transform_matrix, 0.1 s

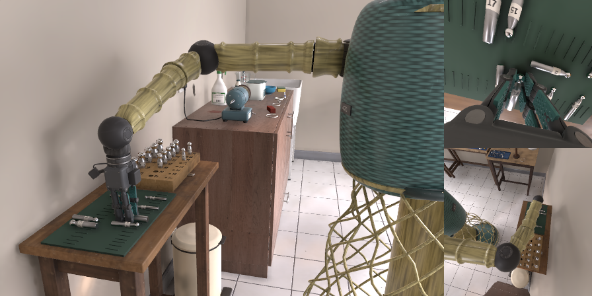R 810 20 26, -5 1 -100, -33 -94 0, 17. Camera 631 941 510, -9 -95 -31, -100 9 0
matrix: 0.943 -0.329 -0.047 0.810 -0.329 -0.944 0.014 0.020 -0.049 0.002 -0.999 0.026; gripper: 0.017

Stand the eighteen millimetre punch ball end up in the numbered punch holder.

matrix: 0.943 -0.329 -0.046 0.810 -0.329 -0.944 0.014 0.019 -0.049 0.002 -0.999 0.033; gripper: 0.000
